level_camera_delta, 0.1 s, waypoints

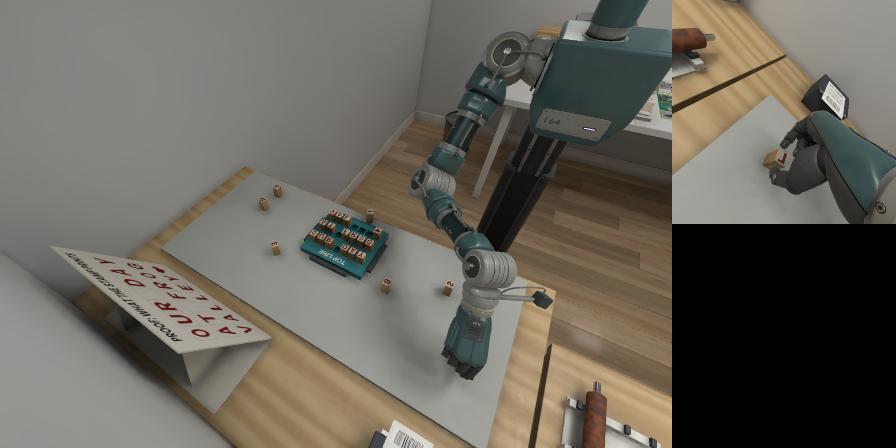R 246 697 229, 0 100 0, -35 0 -94, 18, tips 15 24 124, 15 71 125, 6 43 74, -10 40 66, -21 39 60. Base. Camera 1572, -3 74 67, 100 4 0

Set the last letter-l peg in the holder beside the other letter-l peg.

R500503500500500500493t500505500i500495500m500501500r500500499l501500499 B500500500
